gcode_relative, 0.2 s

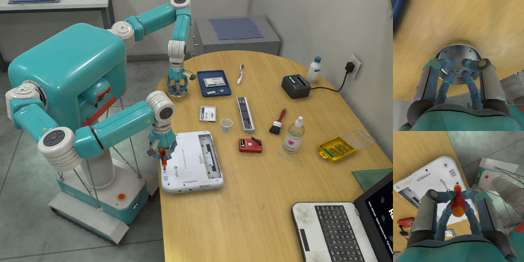R 530 -166 877, -2 2 -100, -82 58 3, 17, tips 0 -15 121, 14 0 122, 0 14 122, -16 0 122. L 332 292 775, 0 0 -100, 58 -82 0, 22, tips 0 17 123, 18 0 123, 0 -18 123, -18 0 123. Base. Camera 921 -764 1674, -30 65 -69, 90 44 3

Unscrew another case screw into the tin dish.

T1 G91 G1 X-0.1 Y-0.4 Z0.0 A0.2 B-0.3 C24.9 S1.9
T1 M100 (middle) 0.0 1.0 0.5
T2 G91 G1 X0.0 Y0.0 Z0.0 A0.0 B0.0 C0.0 S21.8
